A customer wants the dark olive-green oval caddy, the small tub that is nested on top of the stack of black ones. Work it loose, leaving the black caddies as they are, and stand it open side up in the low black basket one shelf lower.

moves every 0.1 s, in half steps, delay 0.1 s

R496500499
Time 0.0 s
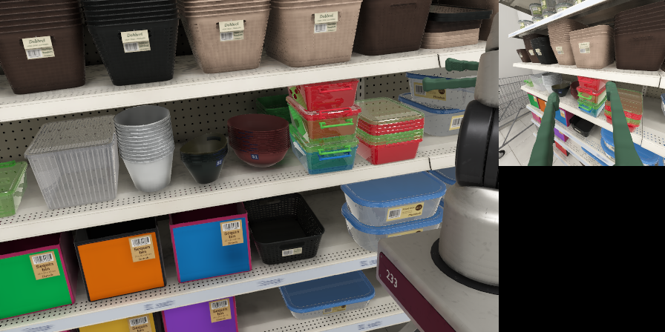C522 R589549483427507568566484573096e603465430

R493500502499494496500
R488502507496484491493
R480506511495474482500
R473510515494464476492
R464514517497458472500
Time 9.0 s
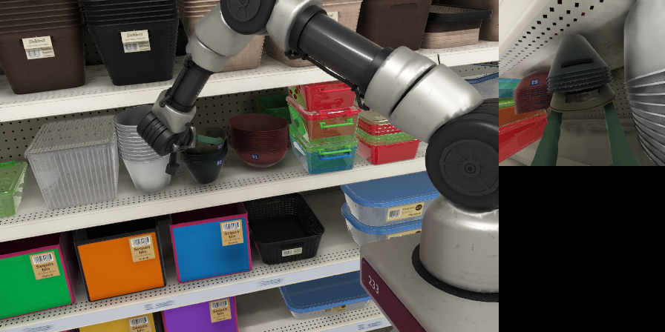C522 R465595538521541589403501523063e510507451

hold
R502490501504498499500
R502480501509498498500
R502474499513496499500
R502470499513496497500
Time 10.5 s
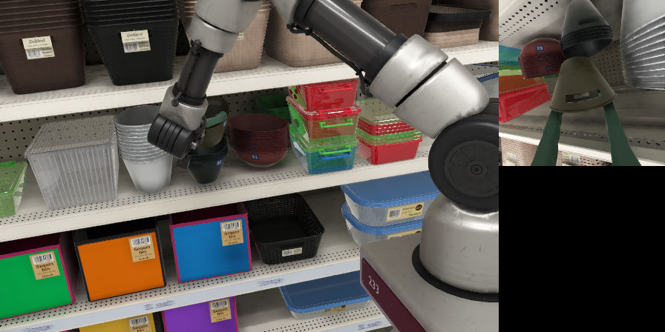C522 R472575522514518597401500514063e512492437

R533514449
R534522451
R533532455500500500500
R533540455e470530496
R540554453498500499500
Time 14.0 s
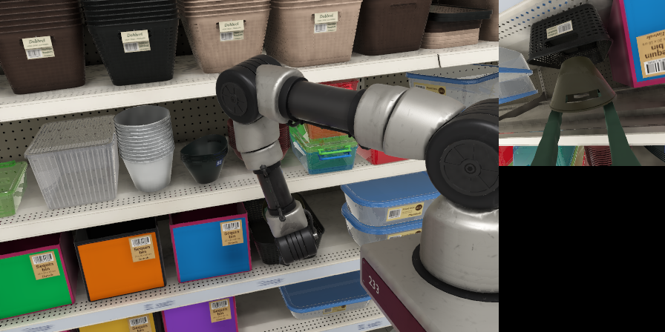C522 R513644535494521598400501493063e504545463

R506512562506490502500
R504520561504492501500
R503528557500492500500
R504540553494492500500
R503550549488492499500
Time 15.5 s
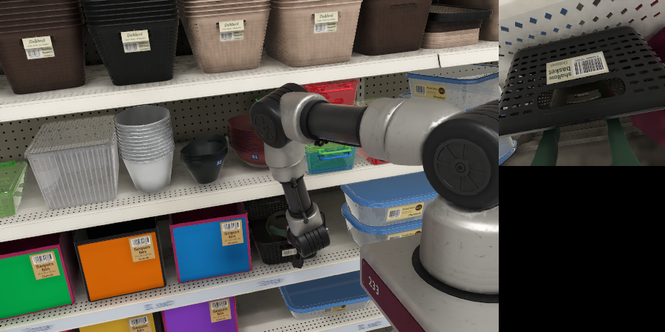C522 R515672555483541590402501481063e517562476

R502498501499500502490
R502498501500500500490
R502500501500500500493
hold
hold
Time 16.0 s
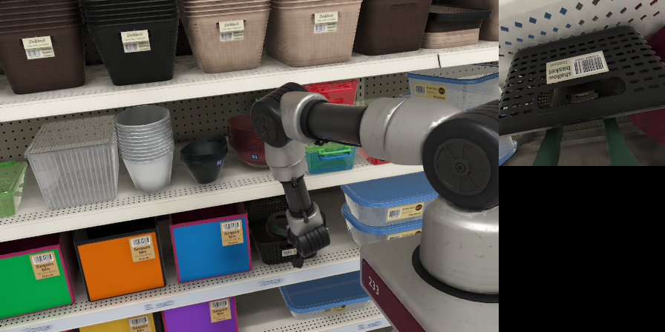C522 R515672555483541590402500481046e517562476

R502496499
R502486494498502499500
R504476487496504499500
R506466477496506499500
R507462469498508499500
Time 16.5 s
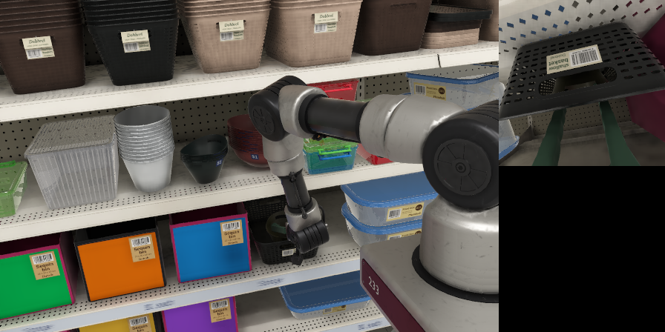C522 R516666551486543589401500484046e516555475

R505462458500512500500
R504468447502514501500
R504476441506514500500
R500480440508512500500
R498484439508512500500
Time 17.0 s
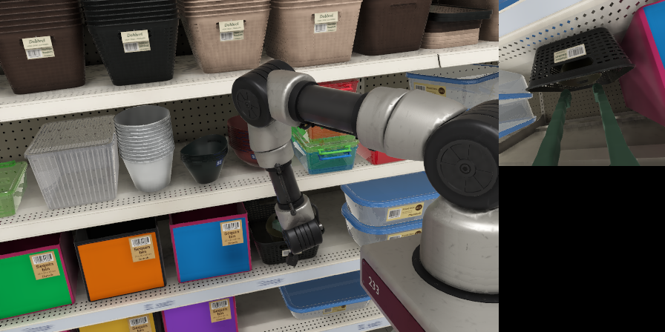C522 R516659537495540591400500495046e507548467

R497484437510514501500
R496482431511516499500
R496478424511516499520e456504448
R492474415509518498500
R495472414509520498539
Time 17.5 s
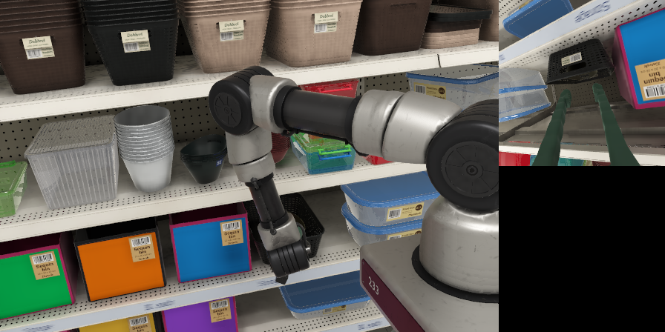C522 R514653514510532594401500510073e498547456

R493474419509520498500
R493480434506516500513
R495484451504512501500
R499488466502510499500
R500494484
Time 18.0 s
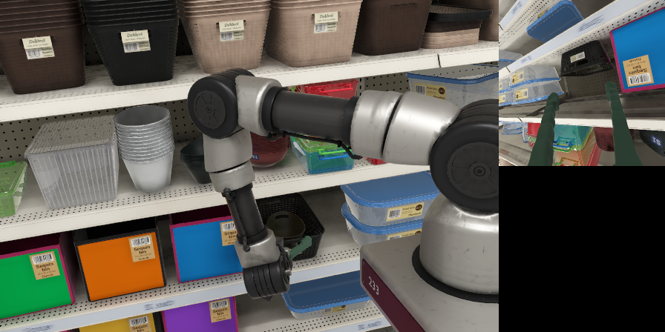C522 R512649500521528594402500522096e491545446

hold
hold
hold
hold
hold
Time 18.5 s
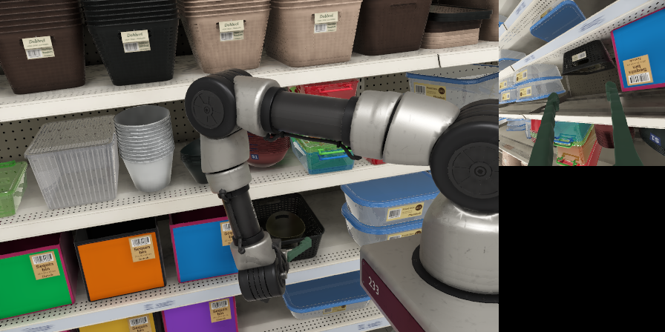C522 R512649500522527594403501522096e491545445

hold
hold
hold
hold
hold
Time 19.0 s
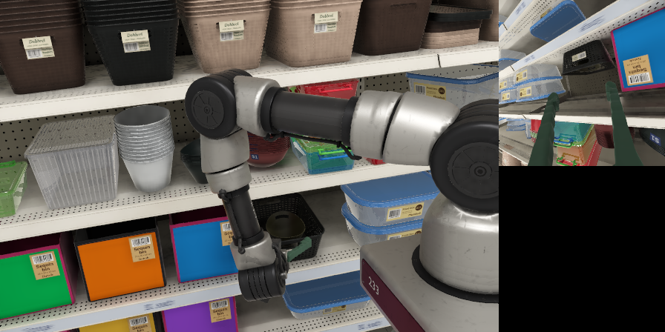C522 R512649500522527594403501522096e491545445

done
